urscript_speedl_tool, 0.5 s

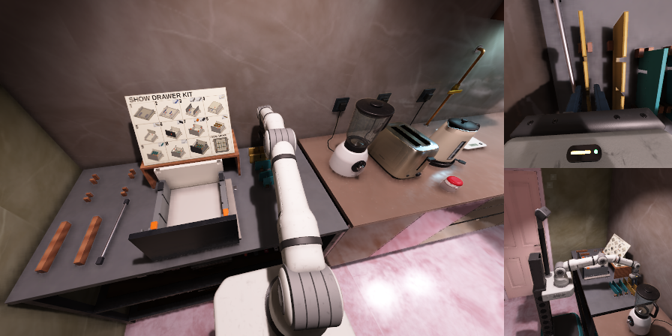R 96 684 843, 15 99 4, 22 0 -98, 22. Base. Camera 739, 0 71 70, 100 0 0

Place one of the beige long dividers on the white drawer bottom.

speedl(in_tool([0.000, 0.000, 0.002, 0.00, 0.00, 0.00]), a=5)
rq_move(255)
set_base([0.000, 0.000, 0.000])
